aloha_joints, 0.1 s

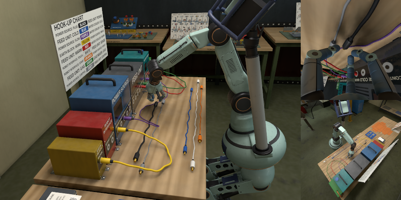R joints -6 4 108 -33 54 28, 455 -60 57, 14 -41 -90, 99 0 16, 23, tips 0 -39 147, 8 5 147, -8 5 147. Torso joints 82. Base. Camera 200 1225 719, 19 -87 -46, -98 -18 -5
[-0.107, 0.065, 1.892, -0.584, 0.936, 0.485, 0.16, 0.000, -0.039, 0.147, 0.008, 0.005, 0.147, -0.008, 0.005, 0.147, 0.082, 0.000, 0.000, 0.000]

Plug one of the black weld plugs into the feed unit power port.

[-0.109, 0.115, 1.864, -0.578, 0.951, 0.476, 0.17, 0.000, -0.039, 0.147, 0.009, 0.005, 0.147, -0.009, 0.005, 0.147, 0.082, 0.000, 0.000, 0.000]
